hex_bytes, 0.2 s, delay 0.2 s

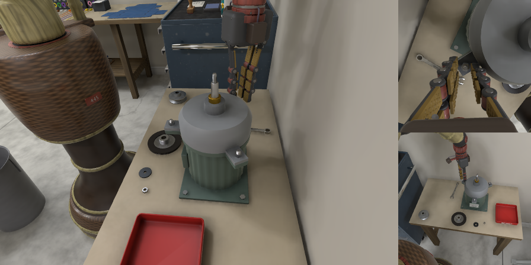R 82 281 461, -5 100 -7, -92 -7 -38, 20. Camera 1191, -4 66 75, 100 6 0

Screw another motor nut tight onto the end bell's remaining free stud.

8018198157F08072A6D87
